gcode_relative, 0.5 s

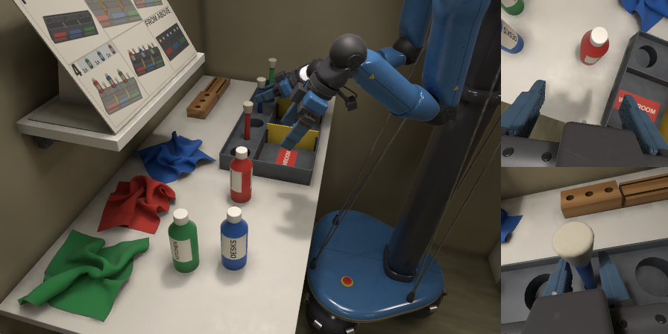R 512 -74 106, 85 0 -53, 0 -100 0, 36. L 358 336 234, 46 8 -88, 17 -99 0, 94. Base. Camera 275 1080 704, 18 -77 -62, -97 -25 3

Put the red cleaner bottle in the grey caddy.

T1 G91 G1 X-26.8 Y-1.5 Z13.7 A-0.1 B0.4 C0.0 S35.6
T2 G91 G1 X22.3 Y1.1 Z-5.4 A-0.4 B2.1 C4.0 S77.0
